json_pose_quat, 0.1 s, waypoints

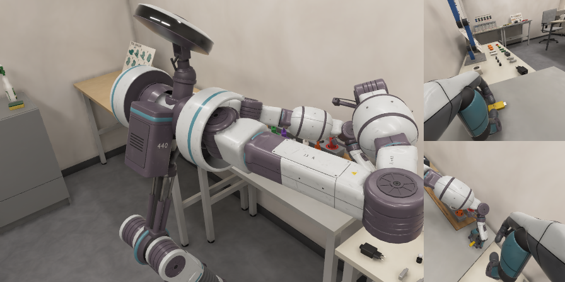R 534 -402 325, 0 -1 -100, 97 25 0, 15, tips 25 33 133, 26 83 135, 9 54 93. L 667 -333 -2, -34 1 -94, 4 100 0, 4, tips 24 -39 132, 27 -73 135, 9 -54 84. Base. Camera -563 -899 1008, 56 67 -50, 73 -68 -9
{"right": {"position": [0.534, -0.402, 0.325], "rotation": [0.001, 0.611, 0.791, -0.002], "gripper": 0.015, "thumb": [0.025, 0.033, 0.133], "index": [0.026, 0.083, 0.135], "middle": [0.009, 0.054, 0.093]}, "left": {"position": [0.667, -0.333, -0.002], "rotation": [0.171, -0.018, -0.985, -0.002], "gripper": 0.004, "thumb": [0.024, -0.039, 0.132], "index": [0.027, -0.073, 0.135], "middle": [0.009, -0.054, 0.084]}, "base": [0.000, 0.000, 0.000]}

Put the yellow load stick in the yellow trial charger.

{"right": {"position": [0.535, -0.402, 0.324], "thumb": [0.025, 0.034, 0.133], "index": [0.025, 0.084, 0.136]}, "left": {"position": [0.674, -0.326, 0.058], "rotation": [0.171, -0.023, -0.985, -0.003], "gripper": 0.000, "thumb": [0.024, -0.041, 0.132], "index": [0.028, -0.069, 0.134], "middle": [0.009, -0.055, 0.080]}, "base": [0.000, 0.001, 0.000]}
